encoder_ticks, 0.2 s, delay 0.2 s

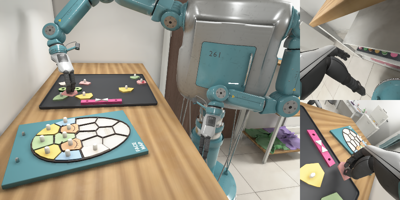R joints -19 115 -31 76 10 53 61, 371 -573 875, 0 0 -100, 66 75 0, 3, tips 15 37 125, 24 56 125, 6 56 126. L joints 13 9 -72 109 -22 -92 70, 269 -21 681, -13 0 -99, -99 0 13, 96, tips 15 12 123, 21 -106 124, 4 -106 125. Torso joints 264. Base. Camera 975 -53 1181, -87 -26 -42, -31 95 6
1827,3360,1697,2918,2164,2656,2746,3,15,37,125,24,56,125,6,56,126,2196,2149,1231,3284,1799,1004,2844,96,15,12,123,21,-106,124,4,-106,125,264,0,0,2048

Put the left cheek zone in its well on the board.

1531,3455,2012,2814,2161,2706,2766,0,14,44,123,23,52,124,6,51,124,2196,2149,1231,3283,1800,1006,2845,96,15,12,123,21,-106,124,4,-106,125,265,0,0,2048
